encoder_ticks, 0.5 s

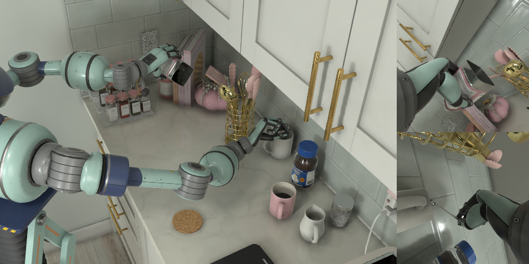R joints 56 53 -76 55 -50 -67 90, 673 -677 160, 32 -94 -10, 60 12 79, 0, tips 15 39 124, 24 51 126, 5 53 125, -10 44 55. L joints 98 -12 -89 75 14 -68 73, 628 -267 359, 73 -12 -67, -58 39 -71, 68, tips 15 -8 124, 21 -91 125, 3 -91 125, -13 -91 121. Torso joints 484. Camera -690 -847 1197, 74 27 -61, 34 -94 0
2682,2653,1180,2677,1481,1283,3075,0,15,39,124,24,51,126,5,53,125,-10,44,55,3165,1907,1038,2898,2210,1275,2884,68,15,-8,124,21,-91,125,3,-91,125,-13,-91,121,484

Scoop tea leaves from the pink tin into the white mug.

2736,2715,1116,2703,1413,1494,3013,0,19,58,117,22,42,123,5,44,121,-10,44,55,3166,1907,1038,2898,2210,1275,2883,53,17,-41,119,20,-74,125,4,-82,125,-12,-87,121,483
